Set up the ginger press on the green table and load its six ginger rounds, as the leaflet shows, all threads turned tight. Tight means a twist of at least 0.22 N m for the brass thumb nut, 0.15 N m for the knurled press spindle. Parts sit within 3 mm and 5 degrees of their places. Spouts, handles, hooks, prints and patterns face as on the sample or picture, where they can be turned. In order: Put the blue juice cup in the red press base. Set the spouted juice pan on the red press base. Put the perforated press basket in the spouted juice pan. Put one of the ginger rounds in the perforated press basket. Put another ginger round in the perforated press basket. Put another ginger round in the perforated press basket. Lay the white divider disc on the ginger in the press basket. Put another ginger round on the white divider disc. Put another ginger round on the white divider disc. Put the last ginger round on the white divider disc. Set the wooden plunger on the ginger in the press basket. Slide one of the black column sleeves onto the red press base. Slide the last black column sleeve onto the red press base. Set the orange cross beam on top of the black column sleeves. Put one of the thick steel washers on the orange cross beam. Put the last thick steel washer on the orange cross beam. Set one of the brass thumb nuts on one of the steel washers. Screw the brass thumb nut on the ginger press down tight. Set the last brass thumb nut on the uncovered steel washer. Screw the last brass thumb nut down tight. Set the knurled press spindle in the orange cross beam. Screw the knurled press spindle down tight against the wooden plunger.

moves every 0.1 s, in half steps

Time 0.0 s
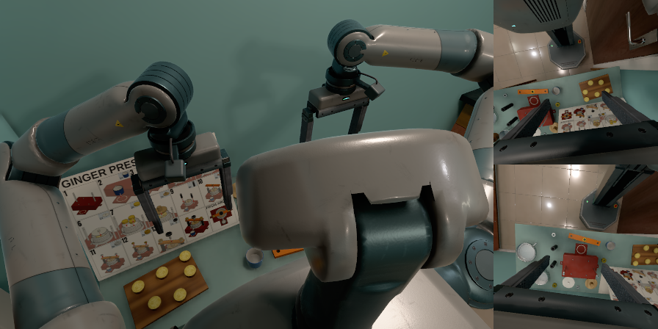C543 R548620389500600500407500463128e631566382 L470614335500600500407500462128e395585340

R499498496 L499498496
B500498501
B500491503
B500482505
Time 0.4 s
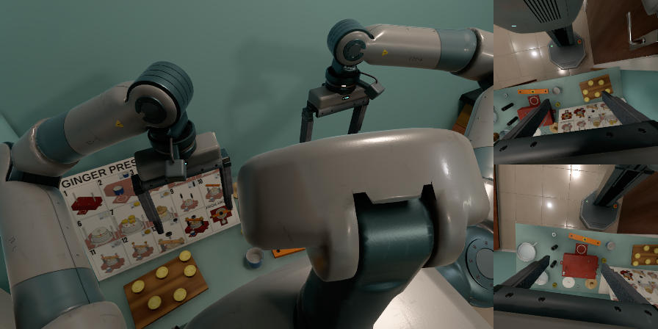C543 R548619390500600500407500462128e632566383 L470614336500600500408500462128e396585340

B500473508
B500465510
B501458512
B501452514
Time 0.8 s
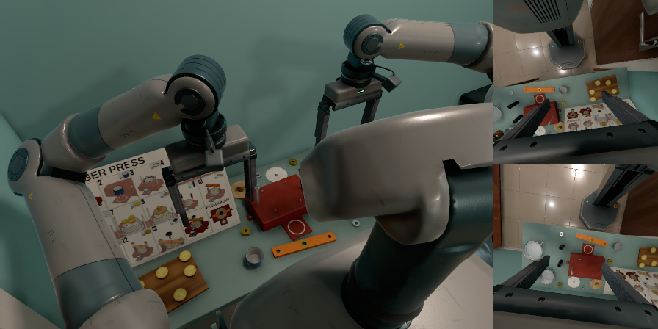C543 R559620397500600500409500459128e642566391 L484614340500600500409500459128e407585342

B501446516
B501442518
B501439519
B501437519
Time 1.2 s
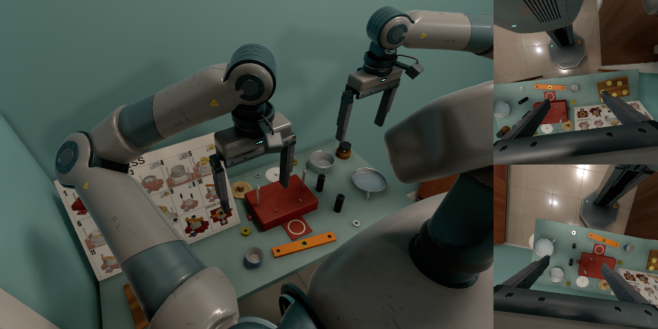C543 R575620409500600500411500454128e657566407 L503614349500600500411500454128e426585346

B501435519
B501436519
B501438518
B501441517
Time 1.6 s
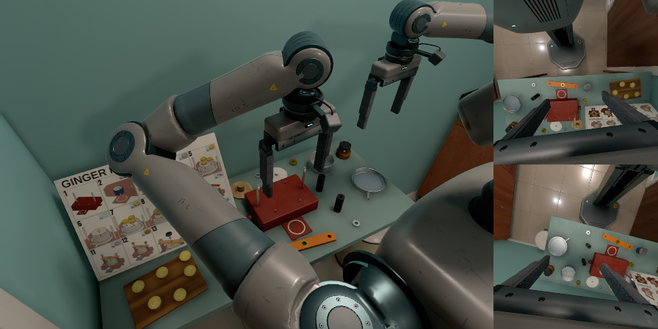C543 R593620424500600500414500449128e674566426 L524614359500600500414500449128e447585351

B501445517
B501451515
B501457513
B500464511
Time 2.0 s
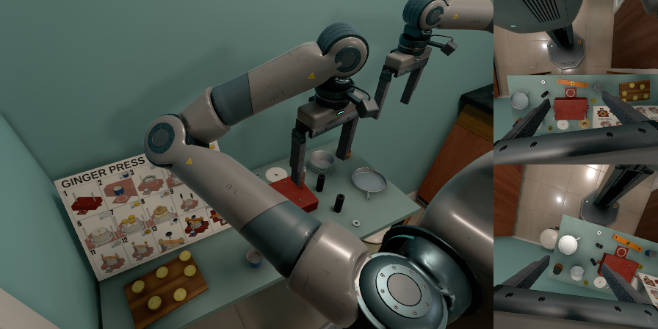C543 R604620435500600500416500446128e686566442 L538614367500600499416500445128e462585356

B500472509
B500481506
B500489503
hold
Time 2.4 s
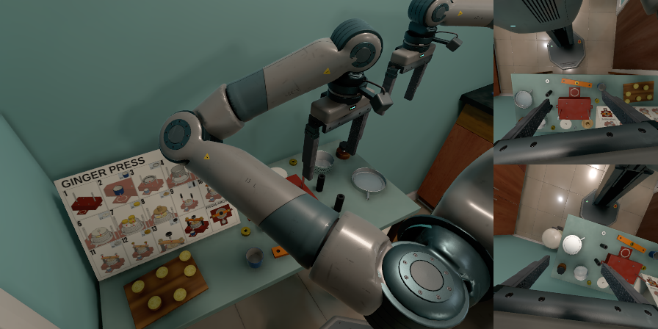C543 R609620439500600500417500444128e691566448 L544614370500600499417500444128e469585358

hold
hold
hold
hold
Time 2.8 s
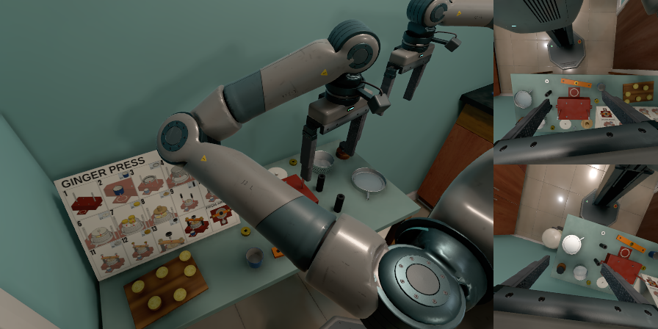C543 R608620438500600500417500444128e691566448 L543614369500600500417500444128e469585359

R513508501500506500500 L490504496e480498476
R520522503500510500500 L471514492e464494452
R530554505502516499500 L447544487e441498418
R537584507502518499500 L435574483e431506396
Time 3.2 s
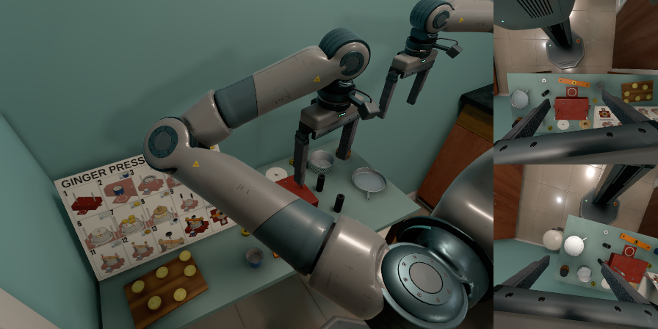C543 R612626440500600500413500450128e695569448 L537619369500600499417499444128e464584352

R544608508500520500500 L426594482e429510382
R548614511500520500460 L426600482502500499460e436508377
R550618512500522500460 L427602484502500499460e446512381
R548618511500522500460 L427602484502500499460e455534393
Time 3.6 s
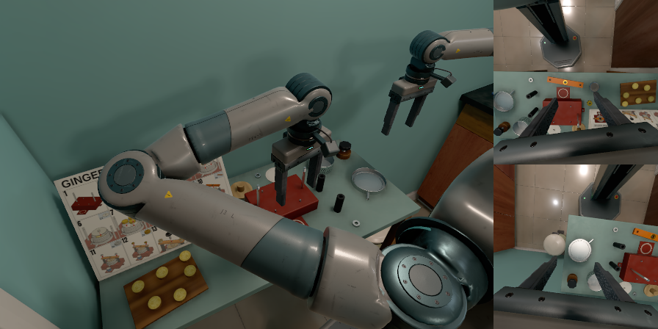C543 R621647442500600500408500462082e704580446 L524637367500600500417500444077e452586330

R543618511500520500460 L427602484500500500482
R536620509502520499460 L426602482
R528622506502520499465 L427602484
R520622503503520501500 L427604484
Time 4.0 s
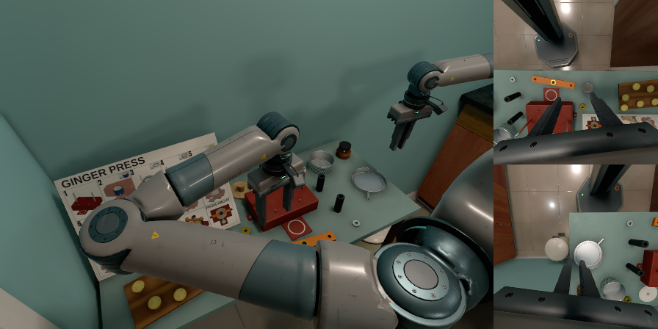C543 R627670444500600500403500474018e711591443 L511656364501600499417500444070e445598314

R513620499501520502500e501542502 L434606485
R506616498501520502500e485534512 L441610487e491562428
R502604499500522500500 L455612490e498556447
R500590500500520500500 L465612493
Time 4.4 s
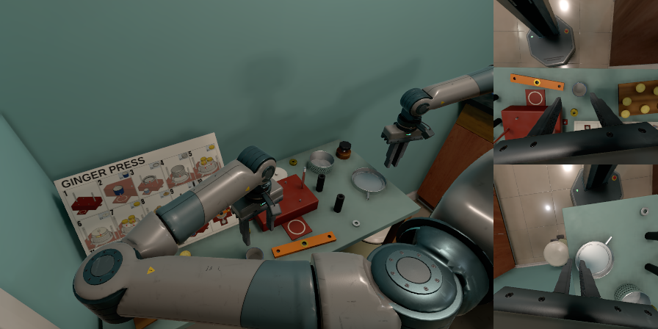C543 R628690444500600500401500487018e710598444 L500677363501600499417500444070e443610301

R502570499501516502500 L480602493
R501554497503510501500 L490588496e509560484
R501532497 L497568497503500501500e509550490
R501516497 L499552498e507536495
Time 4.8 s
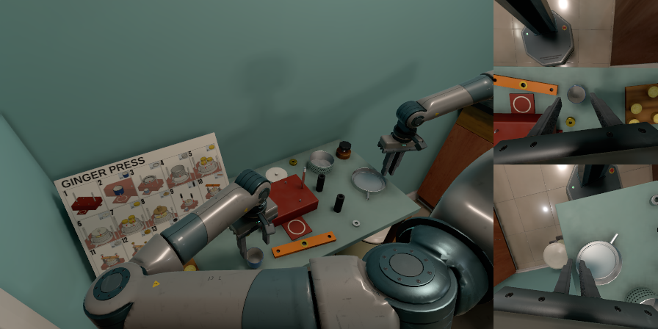C543 R628700444500600500400500493018e708602445 L498692362500600499417500444070e445620297

L501532497
L501516497
L501506497
hold
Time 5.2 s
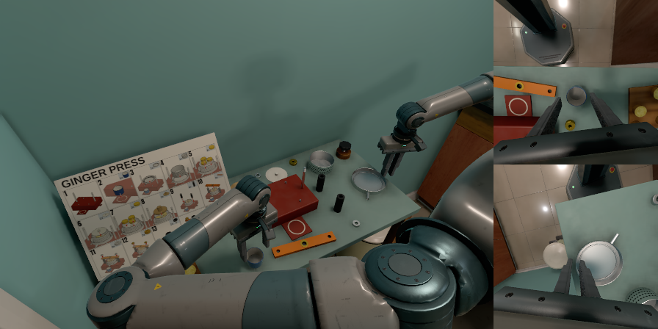C543 R628700444500600500400500493018e708602445 L498696362500600500417500444070e445622296

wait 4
R500496496 L500496496
hold
hold
hold
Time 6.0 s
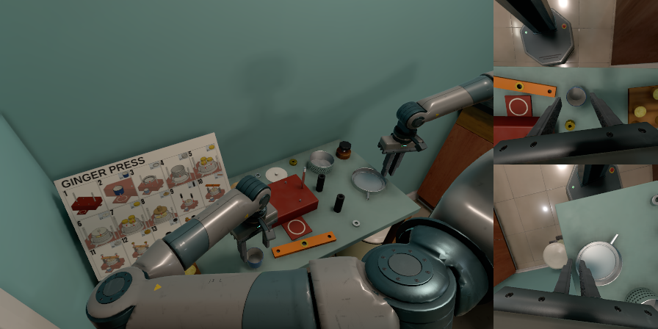C543 R628700444500600501400500493018e708602445 L498695362500600500417500444070e445622296

L497522499
R499498498 L495544498
L497556497
L499548498
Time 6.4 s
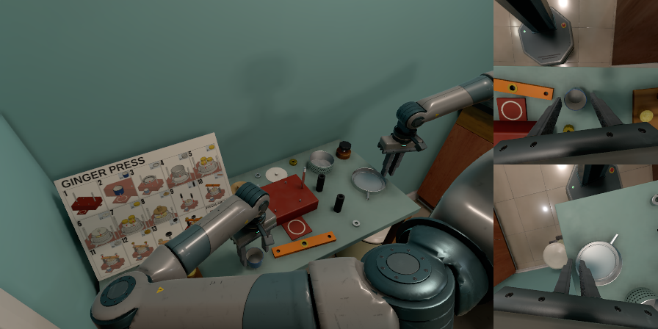C543 R628700444500600500400500493018e708602446 L498703362500600500417500444070e446625295

L501530497
L501516497
hold
hold
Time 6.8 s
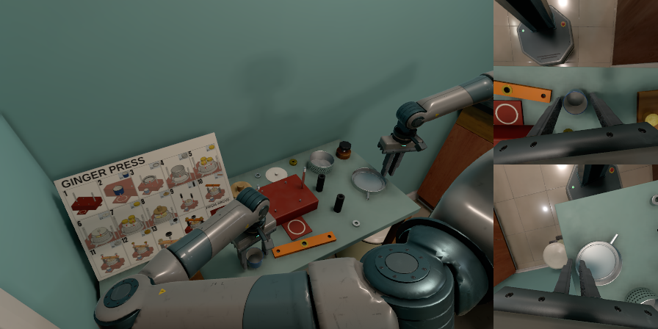C543 R628700444500600500400500493018e708602446 L498706362500600500417500444070e446628295

hold
L501498497500500500482
hold
hold
L500498500500500500497
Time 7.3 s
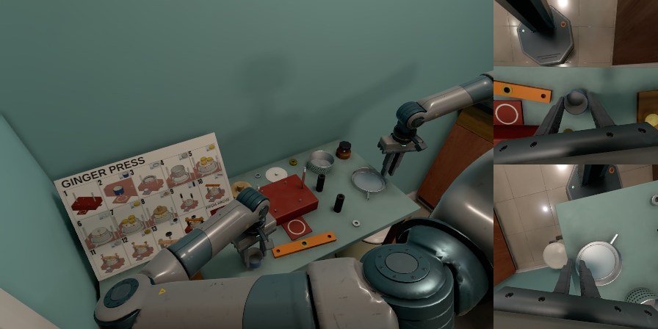C543 R628700444500600500400500493018e708602446 L498706362500600500417500444054e446628295

hold
hold
hold
hold
L502486499
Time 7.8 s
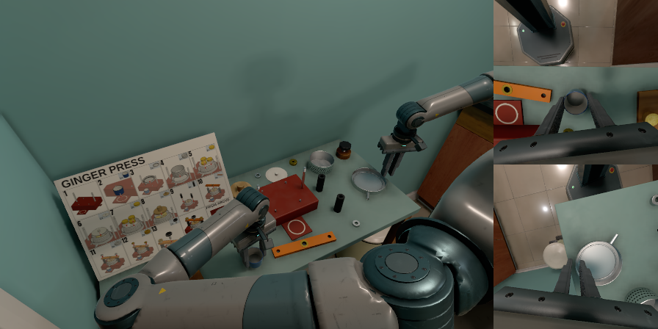C543 R628700444500600500400500493018e708602446 L498706362500600500417500444054e446628295

L504462500
L518444512
L540438531
L566450551
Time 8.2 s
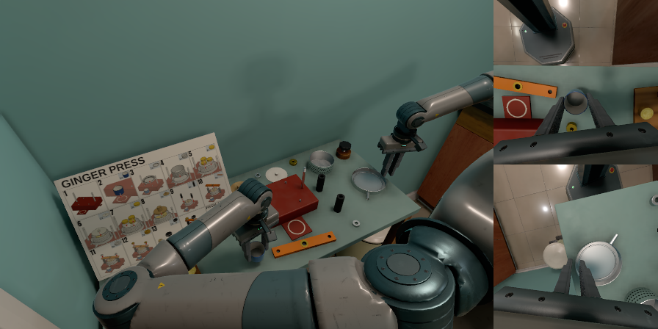C543 R628700444500600501400500493018e708602446 L501698364500600500417500444054e446625300

L582470566e523508622
L592490573e534514633
L594498574
L591500571
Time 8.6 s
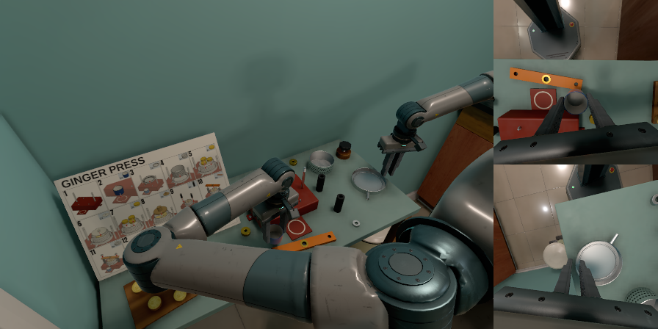C543 R628700444500600500400500493018e708602446 L516695377500600499417500444054e452627323

L586498569
L579502563
L566510553
L550522538
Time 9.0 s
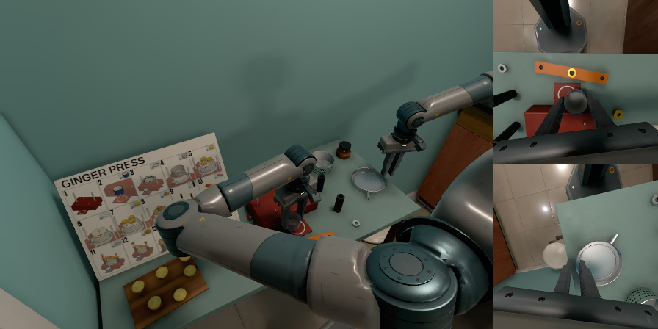C543 R628700444500600500400500493018e708602446 L531695389500600499417499444054e461631341

L528530521
L514528507
L504520500
L501510497
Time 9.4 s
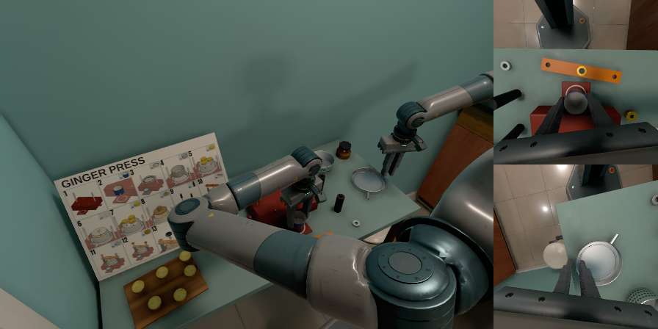C543 R628700444500600500400500493018e708602446 L535700392500600499417500444054e465634345

hold
hold
L499498498
hold
hold
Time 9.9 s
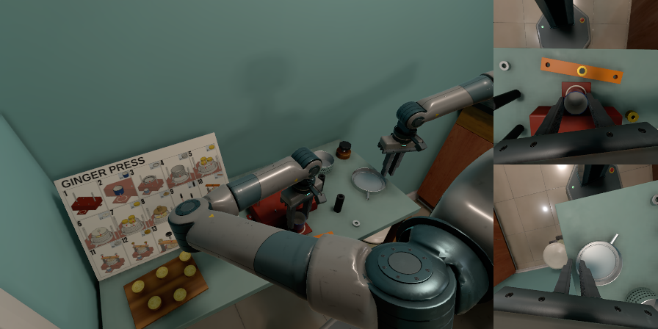C543 R628700444500600500400500493018e708602446 L535701392500600500417500444054e465635345

hold
hold
L499498496
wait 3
R497514497 L499506496
R495532498 L500512496
R495538498 L500516496
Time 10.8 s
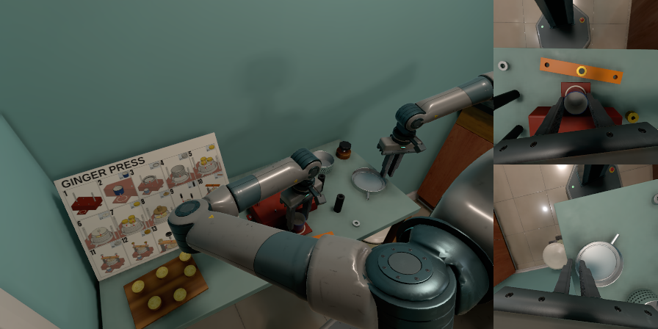C543 R628702444500600500400500493018e707603446 L535702392500600500417500444054e465635344

R497534497 L500514496
R499522496 L500510496
L500506496
R501502497500500500500
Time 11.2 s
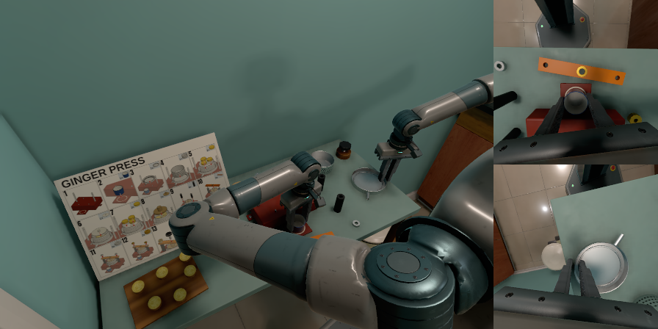C543 R628708444500600500400500493018e705605447 L535704392500600500417500444054e465636344

hold
hold
hold
R499498498500500500482 L499498498500500500510
hold
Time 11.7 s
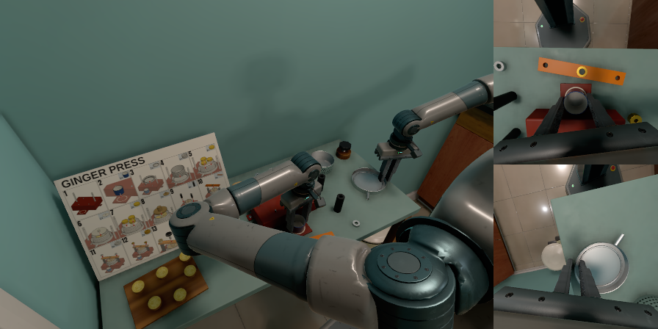C543 R628708444500600500400500493009e705605447 L535704392500600500417500444064e465636344

hold
hold
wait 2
R499492496 L499494496
R497472497500498500500 L499472496
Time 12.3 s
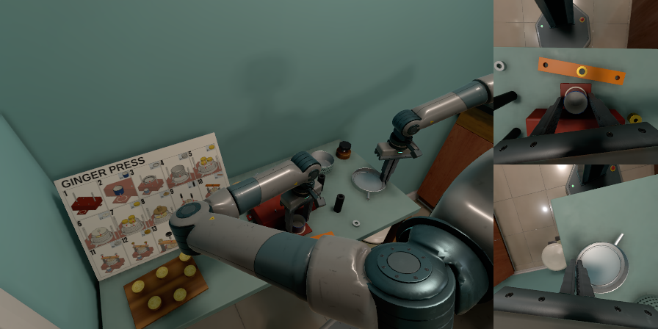C543 R628707444500600500400500493005e705605447 L535704392500600500417500444064e465636344

R490444496500494500500 L493446494
R471418492500488500500 L468440478502496499500
R449404486500484500500 L434450459500492500500
R424406481500482500500e434456535 L404470442500490500500
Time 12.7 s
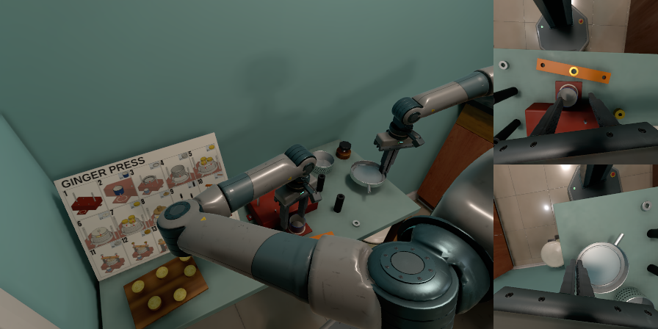C543 R622693443500600500401500485005e703601448 L528695388500600500419500442064e460631340

R404416480500482500500e410456544 L390486434500488500500
R395424479500482500500e397456545 L385496432500488500500
R395426479500484500500e389456540 L385498432500488500485
R397428479501482502500e390456533 L386498431500488500500
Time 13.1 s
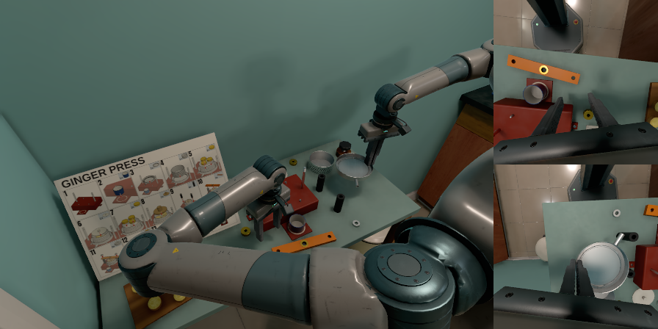C543 R603680440501600500403501475005e686593456 L506694377500600500423500436049e450626318

R397426479501482502500e390454527 L386496431500488500500
R396428477499482503500e387456519 L386498431500488500500
R394430478499482503500e387456513 L386498431499486503500
R392432478501482502500 L385498432499486503500
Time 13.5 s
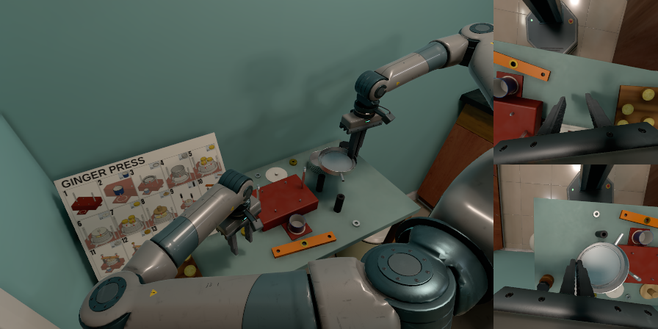C543 R584667437500600500407500464005e666584461 L486693365500600500429500430049e444620293

R393436480501482502500 L385498434498488501500
R390440479500482500500 L387498433500488500500
R388444478498482501500 L387498433500488500500
R385452477499482503500e383476486 L387498433501488502500
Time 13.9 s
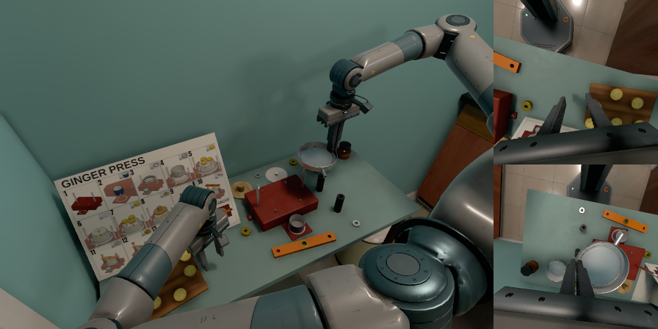C543 R563657434501600500412501453005e645578461 L464694353501600500434500425049e445615273

R383464477501482502500e383482482 L387498433501488502500
R384490479501482502500e384496479 L389496432501488502500
R390520479501482502500e389518480 L388496435501488502500
R410558484501482502500e405542484 L391496436498488501500
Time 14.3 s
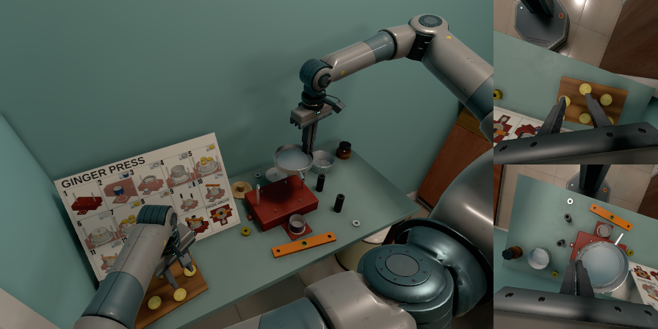C543 R542656430501600500418501443005e624576457 L443694341501600501440501420049e447611259

R433588488500482504500e426558488 L396498438498486501500
R458608493499482503500 L409504446499486503500
R479612496499482503500 L424510455501488502500
R493604499501482502500 L451520468501492502500
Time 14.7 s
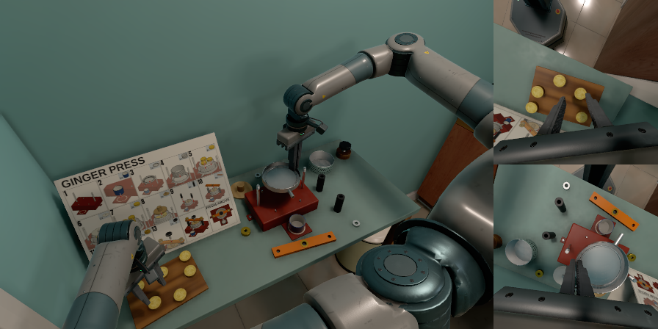C543 R534675429501600500424501434005e613587456 L427695332501600500447501415049e449609252

R499590498501484502500 L473530481501494502500
R502570499501486502500 L491526493
R502552499 L497516499
R502530499 L502504499
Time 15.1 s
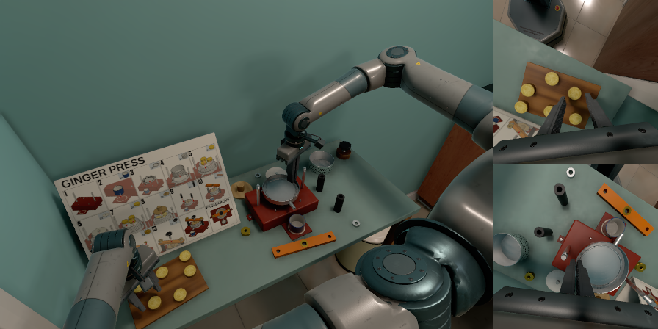C543 R533688429501600500430501429005e611596456 L424700331500600500448500414049e449610252

R504516499
hold
hold
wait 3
R504498500 L505496502
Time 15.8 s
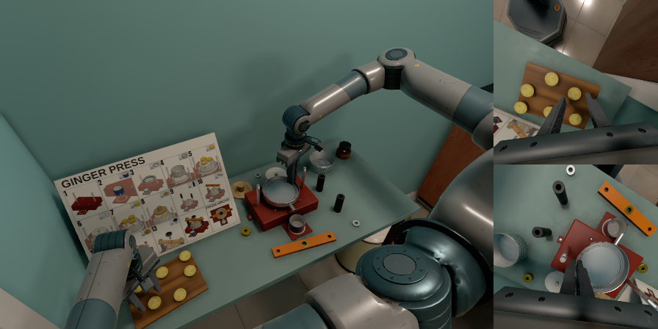C543 R534689429500600500430500429005e611598456 L424700331500600500448500414049e449610252

R507498501
L505496502
R504496500
hold
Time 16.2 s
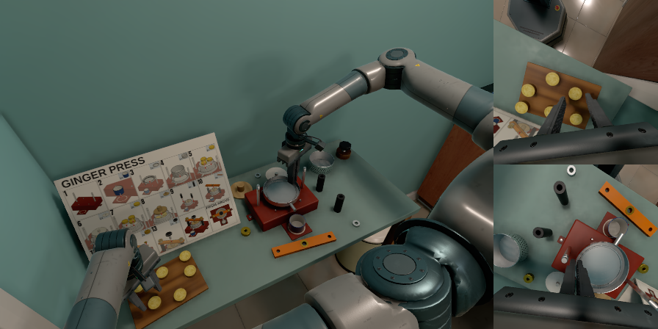C543 R534690429500600500430500429005e611598456 L424699331500600500448500414049e449610252

hold
hold
R502506499499496503500
R500514500499494503500
R502524499
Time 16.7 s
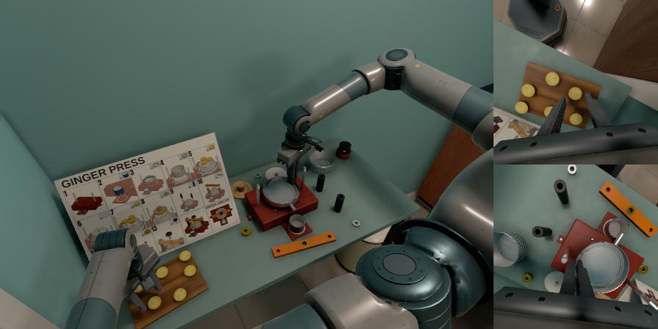C543 R534691429500600500431500428005e611599456 L424700331500600500448500414049e449610252

R502526499
R502520499
hold
R502502499
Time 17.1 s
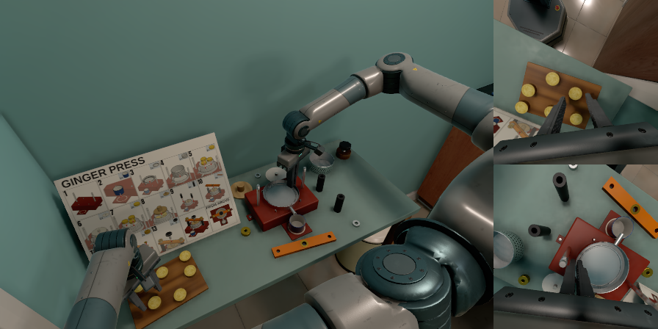C543 R534695429500600500431500427005e611601456 L424700331500600500448500414049e449610252

R504500499500500500510
hold
R504498499
hold
R502494499
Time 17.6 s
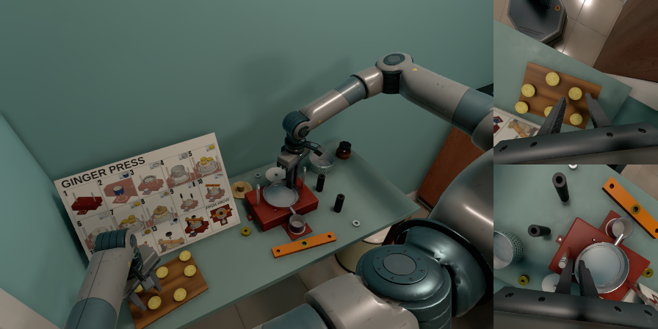C543 R534695429500600500431500427015e611602456 L424700331500600500448500414049e449610252

R504472500
R512450508
R535450533500504500500e540464514
R561466562500508500500e568472520 Le497500510
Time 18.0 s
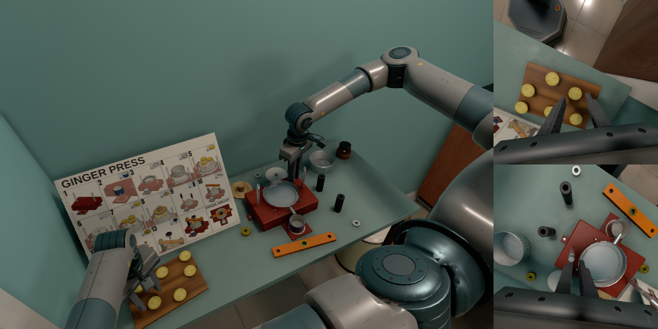C543 R537688432500600500431500428015e614597457 L424700331500600500448500414049e449610252

R581486584500510500500 L504496500
R588494592500510500540
R591498593500510500540
R588498592500510500540
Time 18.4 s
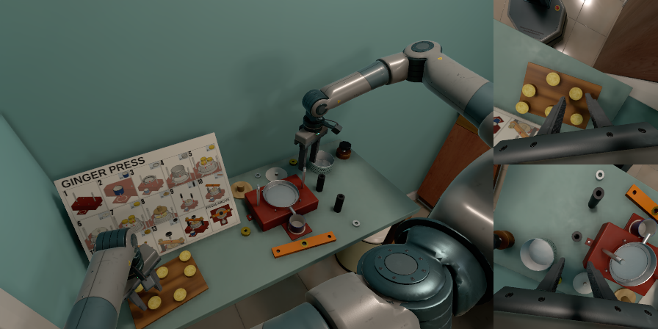C543 R552687449499600500426499433055e631596461 L425699331500600500448500414049e449609252

R585498589500510500540
R581500584499510498540e576500506
R572506573499510498540e562498503
R560514560502510499540
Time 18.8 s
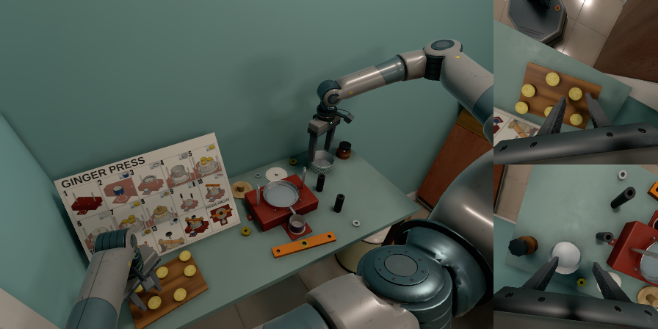C543 R566688463500600499422499437094e647596463 L425700331500600500448500414049e449610252

R542524541502508499532
R525530525502506499500
R511526511
R505516502
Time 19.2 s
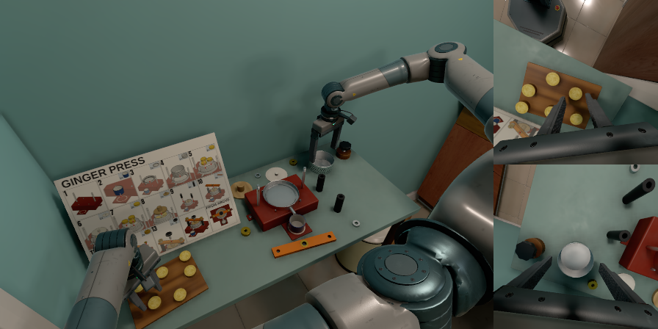C543 R570693468500600500420500440117e651598463 L424699331500600500448500414049e449610252

hold
hold
hold
R504522499
R504544499
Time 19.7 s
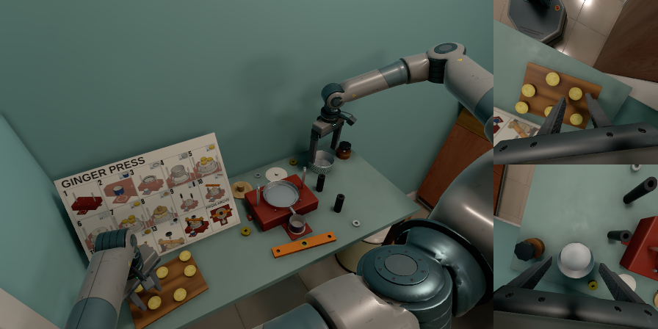C543 R570694468500600500420500440117e651599463 L424699331500600500448500414049e449610252

R504556499
R504548499
R504530499
R504516499
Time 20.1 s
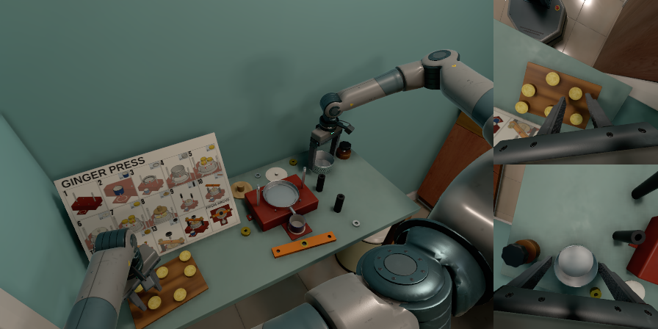C543 R570703467501600500420500440117e650604463 L424700331500600500448500414049e449610252

hold
hold
R502498499
R502498499500500500480
hold
